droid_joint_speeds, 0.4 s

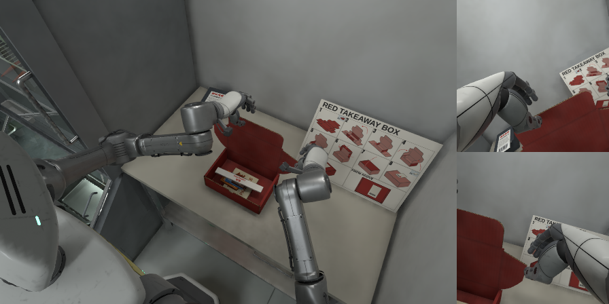R joints 24 36 -23 115 22 -65 55, 689 -217 1027, 29 36 -89, 96 -10 27, 30, tips 15 28 134, 25 74 135, 7 74 135, -11 75 131. L joints 47 21 -46 112 1 -84 67, 689 -2 1122, 41 -21 -89, -91 1 -42, 34, tips 15 -26 134, 25 -76 135, 6 -76 135, -12 -77 131. Torso joints 810. Base. Camera 119 -300 1827, 48 32 -82, 53 -85 -2

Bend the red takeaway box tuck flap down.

[0.00, 0.00, 0.00, 0.00, 0.00, 0.00, 0.00, 0.71, 0.000, 0.000, 0.000, 0.000, 0.000, 0.000, 0.000, 0.000, 0.000, 0.000, 0.000, 0.000, -0.11, -0.01, -0.05, -0.05, -0.11, 0.13, 0.03, 0.76, 0.001, -0.010, 0.000, -0.002, 0.012, 0.000, 0.000, 0.012, 0.000, 0.000, 0.010, 0.002, 0.000, 0.000, 0.000, 0.000]
